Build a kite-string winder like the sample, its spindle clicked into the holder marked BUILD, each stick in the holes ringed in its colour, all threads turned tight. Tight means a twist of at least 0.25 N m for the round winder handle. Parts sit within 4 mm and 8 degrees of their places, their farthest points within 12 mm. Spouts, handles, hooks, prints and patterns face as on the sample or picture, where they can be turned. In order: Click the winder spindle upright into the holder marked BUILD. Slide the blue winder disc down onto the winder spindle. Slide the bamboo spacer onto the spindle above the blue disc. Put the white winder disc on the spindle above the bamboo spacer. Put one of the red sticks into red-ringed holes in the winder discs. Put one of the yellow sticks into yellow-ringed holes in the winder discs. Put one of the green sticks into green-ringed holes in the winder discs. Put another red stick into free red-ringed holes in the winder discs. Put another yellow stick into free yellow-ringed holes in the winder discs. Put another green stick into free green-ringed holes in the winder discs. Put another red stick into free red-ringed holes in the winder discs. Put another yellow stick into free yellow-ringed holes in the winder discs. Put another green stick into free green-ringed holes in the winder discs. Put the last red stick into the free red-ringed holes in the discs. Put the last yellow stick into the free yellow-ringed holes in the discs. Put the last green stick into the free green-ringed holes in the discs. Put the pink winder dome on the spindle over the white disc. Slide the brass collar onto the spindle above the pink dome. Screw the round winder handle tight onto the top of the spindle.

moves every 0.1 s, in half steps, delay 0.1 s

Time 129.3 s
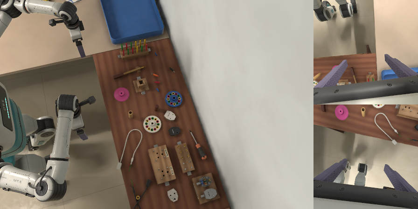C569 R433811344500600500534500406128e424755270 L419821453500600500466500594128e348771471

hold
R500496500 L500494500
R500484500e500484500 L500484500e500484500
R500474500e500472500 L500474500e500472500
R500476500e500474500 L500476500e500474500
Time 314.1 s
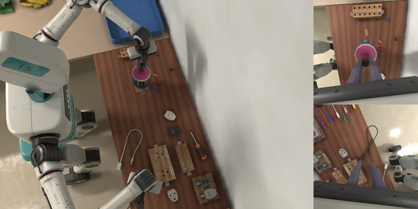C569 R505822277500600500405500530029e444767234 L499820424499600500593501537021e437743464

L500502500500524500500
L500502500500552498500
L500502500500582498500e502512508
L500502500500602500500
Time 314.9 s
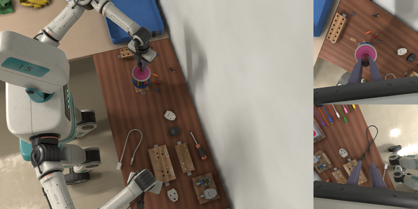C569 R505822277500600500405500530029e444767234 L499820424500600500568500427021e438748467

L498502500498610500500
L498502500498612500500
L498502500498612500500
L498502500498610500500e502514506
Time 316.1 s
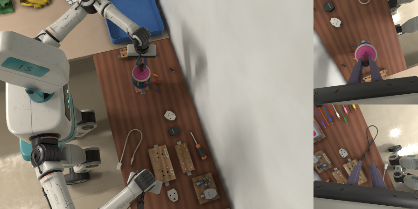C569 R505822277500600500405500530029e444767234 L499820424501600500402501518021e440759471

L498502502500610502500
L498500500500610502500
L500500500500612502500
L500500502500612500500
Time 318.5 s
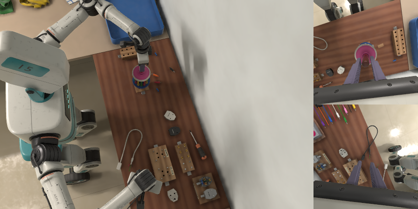C569 R505822277500600500405500530029e444767234 L499820424500600500475500597032e441762471

L500500500500388500500e496484498
L500500500500388500500
L500500500500390500500
L500500500500390500500
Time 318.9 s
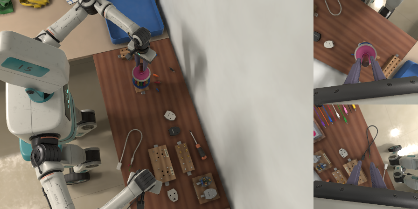C569 R505822277500600500405500530029e444767234 L499820424500600500407500537032e441759471

L500500500500388500500
L500500500500388500500e496482496
L500500500498390500500
L500498500500390500500
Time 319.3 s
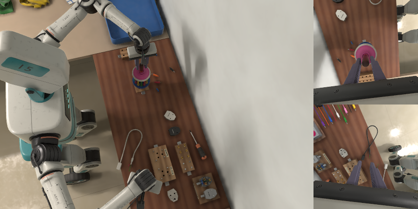C569 R505822277500600500405500530029e444767234 L499820424500600500410500456032e440756470

L500500500500390500500
L502500500500390500500
L500500500500388500500e494482496
L498500500500388500500
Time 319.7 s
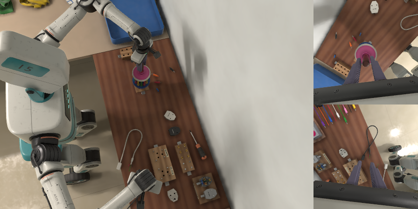C569 R505822277500600500405500530029e444767234 L499820424500600500473500404032e439753469

L500500500500390500500
L500500500500390500500
L500500500500390500500e496478492
L500500498500390500500
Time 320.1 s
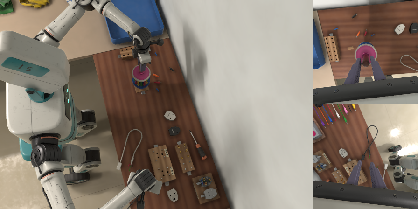C569 R505822277500600500405500530029e444767234 L499821424500600499552500415032e438749468

L500498500500388500500
L500500500500388502500
L500500500500390500500
L500500500502392500500
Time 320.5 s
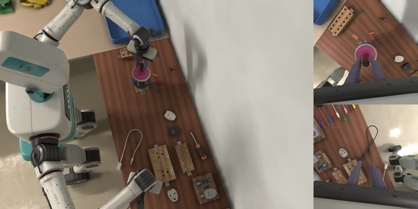C569 R505822277500600500405500530029e444767234 L499820424500600499598500482032e437746467

L500500500502406500500e495478486
L500500500500426500500
L500500500500456500500
L500500500
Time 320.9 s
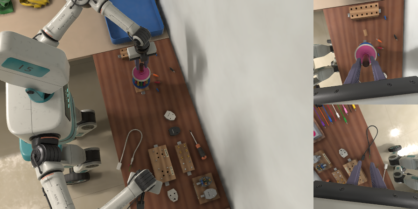C569 R505822277500600500405500530029e444767234 L499820424500600500593500536032e437742464

hold
L500500500500502500468
hold
L500500500
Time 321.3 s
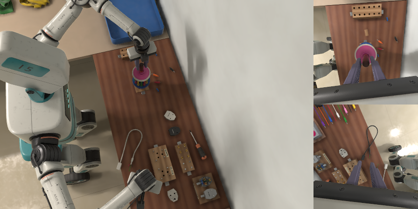C569 R505822277500600500405500530029e444767234 L499820424500600500593500537032e437742464

hold
hold
hold
L500500500500502500500
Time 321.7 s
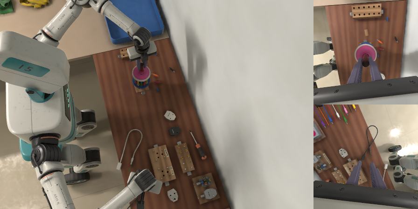C569 R505822277500600500405500530029e444767234 L499820424500600500593500536021e437742464

L500500500500516500500
L500502500500536500500
L500502500500566500500
L500502500500594500500
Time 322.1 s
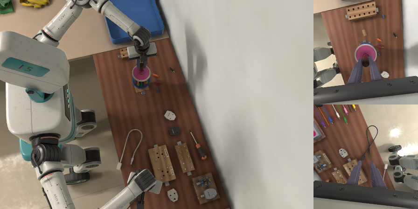C569 R505822277500600500405500530029e444767234 L499820424500600500598500518021e437743465

L500502500498606500500
L500502500498610500500
L498502500500612500500e504514508
L498502500500610500500
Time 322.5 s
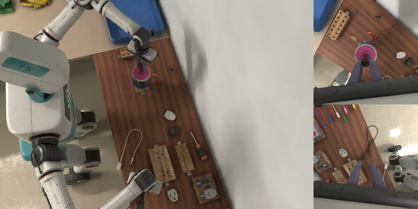C569 R505822277500600500405500530029e444767234 L499820424500600500581500442021e438748467

L500502500500610500500
L500502500500612500500
L498502500500612500500
L498502500500610500500e502512504
